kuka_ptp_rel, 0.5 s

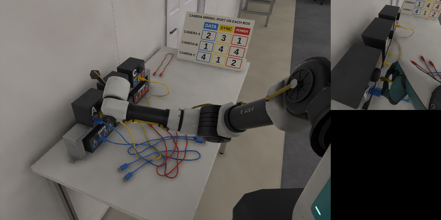R joints 19 38 77 8 -84 122, 490 -592 119, 53 2 -85, -45 -85 -29, 1, tips 16 35 106, 19 56 108, 6 45 63, -10 43 56, -22 42 51. Torso joints 452. Base. Camera 294 130 722, -2 -79 -62, -100 3 1

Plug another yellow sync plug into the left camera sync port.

PTP_REL {A1 -2.03, A2 0.78, A3 2.54, A4 0.89, A5 -0.74, A6 1.19}
GRIP(0.0)
SET_thumb({thumb_x 0.0, thumb_y 1.1, thumb_z -0.6})
SET_index({index_x 0.3, index_y -1.0, index_z -0.6})
SET_base({forward 0.0, left 0.1, turn_left 0.05})
